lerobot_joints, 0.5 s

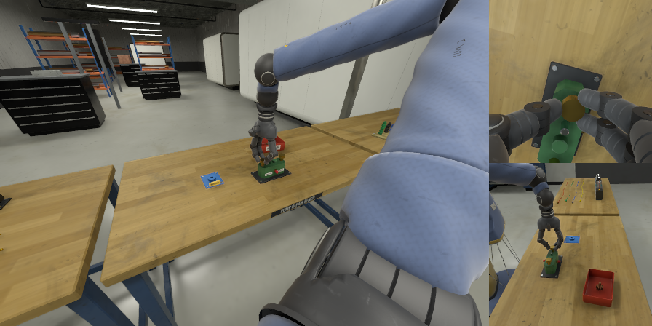R joints 3 128 -7 122 -65 29 134, 503 -604 101, 0 -1 -100, 99 -15 1, 15, tips 0 -20 176, 15 17 177, -15 18 178. Torso joints 539. Camera 115 -73 478, 59 -62 -52, -73 -69 0
{"j1.pos": 3.3, "j2.pos": 127.8, "j3.pos": -7.4, "j4.pos": 122.1, "j5.pos": -65.4, "j6.pos": 28.8, "j7.pos": 133.7, "grip.pos": 10, "thumb_x.pos": 0.0, "thumb_y.pos": -19.8, "thumb_z.pos": 175.7, "index_x.pos": 15.2, "index_y.pos": 17.4, "index_z.pos": 177.5, "middle_x.pos": -15.2, "middle_y.pos": 18.3, "middle_z.pos": 177.9, "t1.pos": 539.3}

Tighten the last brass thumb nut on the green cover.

{"j1.pos": 3.3, "j2.pos": 126.4, "j3.pos": -5.9, "j4.pos": 122.2, "j5.pos": -67.7, "j6.pos": 28.1, "j7.pos": 160.0, "grip.pos": 0, "thumb_x.pos": 0.0, "thumb_y.pos": 8.3, "thumb_z.pos": 161.7, "index_x.pos": 15.2, "index_y.pos": -4.6, "index_z.pos": 168.5, "middle_x.pos": -15.2, "middle_y.pos": -4.7, "middle_z.pos": 167.9, "t1.pos": 538.8}
